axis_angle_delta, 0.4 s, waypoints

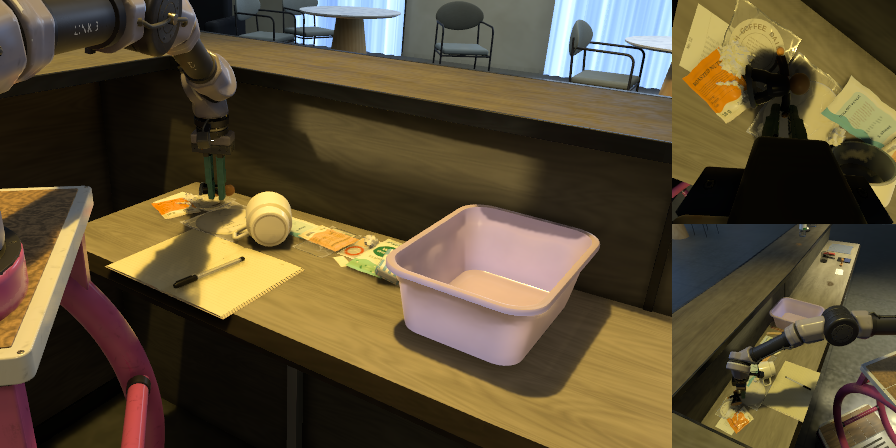R 502 665 51, 3 9 -100, 94 -33 0, 10. Camera 461 -627 539, 21 89 -40, 98 -21 4

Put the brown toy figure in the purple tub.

position: -0.2 -1.8 6.1; gripper: 0.0
